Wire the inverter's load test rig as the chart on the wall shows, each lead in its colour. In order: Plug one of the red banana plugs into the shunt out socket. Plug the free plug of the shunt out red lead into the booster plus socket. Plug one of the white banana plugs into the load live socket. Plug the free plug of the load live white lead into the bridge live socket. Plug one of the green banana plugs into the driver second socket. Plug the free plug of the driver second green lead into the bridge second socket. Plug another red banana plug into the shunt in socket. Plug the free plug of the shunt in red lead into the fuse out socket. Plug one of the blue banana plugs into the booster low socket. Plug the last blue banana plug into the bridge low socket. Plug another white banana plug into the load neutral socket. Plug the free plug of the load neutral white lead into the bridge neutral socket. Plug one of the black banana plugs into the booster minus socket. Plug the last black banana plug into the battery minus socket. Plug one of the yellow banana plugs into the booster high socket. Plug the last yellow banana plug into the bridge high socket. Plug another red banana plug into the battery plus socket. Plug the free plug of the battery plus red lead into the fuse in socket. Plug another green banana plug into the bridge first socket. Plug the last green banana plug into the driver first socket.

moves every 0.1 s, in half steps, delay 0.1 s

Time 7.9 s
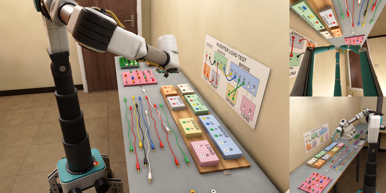C529 R535606519513562577419463544021t500483699i514508700m485508700e469528401

R621614382477548455500e482536493
R608638343461552462500e476542491
R603638317452558470500e475552492
R603614315456572484500e472558493
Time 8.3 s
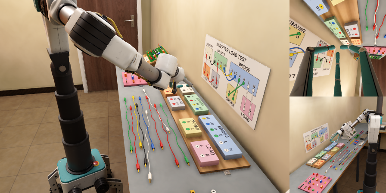C529 R555622501544563565425485565021t500483699i514508700m485508700e467531400

R589572340470578498500e476564498
R562550367483582514500e480564502
R528550385487580528500e481568505
R494556398486572535500e482568509
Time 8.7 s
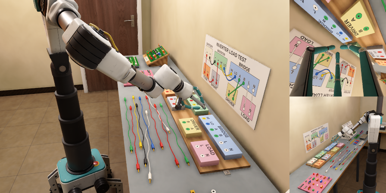C529 R571636473564570532457498590021t500483699i514508700m485508700e464539399

R470552408479560540500e484566510
R462536411471544535500e485560511
R458516413463532532500e490552512
R457500414459522531500e490548512
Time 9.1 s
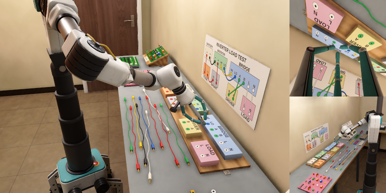C529 R568644458556582508485501599021t500483699i514508700m485508700e461548400

R450492419460516532500e491544514
R444490427463512535500e494540513
R439488436468510536500e494538513
R434486445471508535500e494536513
